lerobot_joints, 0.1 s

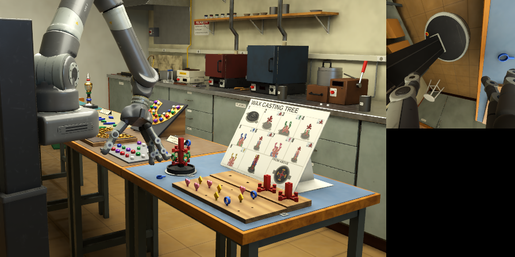R joints -35 32 -30 132 -2 52 4, 334 4 97, -40 -17 -90, 86 -41 -30, 147, tips 0 -86 179, 30 123 158, 0 85 180, -30 125 157. Torso joints 831. Base. Camera -616 -1223 480, 71 68 -19, 70 -72 1
{"j1.pos": -34.8, "j2.pos": 32.1, "j3.pos": -29.7, "j4.pos": 132.2, "j5.pos": -2.4, "j6.pos": 52.0, "j7.pos": 4.5, "grip.pos": 97, "thumb_x.pos": 0.0, "thumb_y.pos": -85.7, "thumb_z.pos": 179.0, "index_x.pos": 30.3, "index_y.pos": 123.3, "index_z.pos": 158.4, "middle_x.pos": 0.0, "middle_y.pos": 84.9, "middle_z.pos": 180.0, "ring_x.pos": -30.3, "ring_y.pos": 124.7, "ring_z.pos": 157.0, "t1.pos": 831.4, "forward.pos": 0.0, "left.pos": 0.0, "turn_left.pos": 0.0}

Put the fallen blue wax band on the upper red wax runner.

{"j1.pos": -34.8, "j2.pos": 32.1, "j3.pos": -29.7, "j4.pos": 132.2, "j5.pos": -2.4, "j6.pos": 52.0, "j7.pos": 4.5, "grip.pos": 100, "thumb_x.pos": 0.0, "thumb_y.pos": -94.1, "thumb_z.pos": 175.6, "index_x.pos": 30.3, "index_y.pos": 124.7, "index_z.pos": 156.7, "middle_x.pos": 0.0, "middle_y.pos": 90.3, "middle_z.pos": 178.2, "ring_x.pos": -30.3, "ring_y.pos": 124.5, "ring_z.pos": 157.9, "t1.pos": 831.4, "forward.pos": 0.0, "left.pos": 0.0, "turn_left.pos": 0.0}
